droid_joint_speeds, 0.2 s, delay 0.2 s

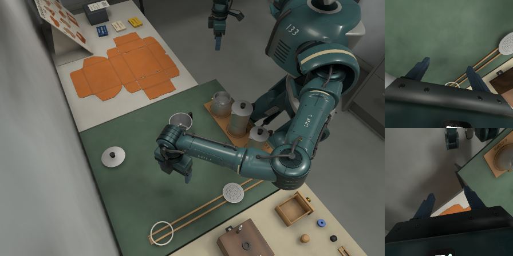R joints 93 59 -90 133 -87 91 -108, 328 -202 964, 0 0 -100, -2 100 0, 70. L joints 85 66 -94 88 88 -82 84, 476 406 891, 0 0 -100, -87 49 0, 89. Torso joints 382. Base. Camera 406 773 1674, 2 -58 -82, -100 -4 0

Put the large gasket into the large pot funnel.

[0.00, 0.00, 0.00, 0.00, 0.00, 0.00, 0.00, 0.36, -0.25, -0.32, 0.11, -1.35, 0.18, 0.12, -1.09, 0.19, 0.000, 0.000, 0.000, 0.00]
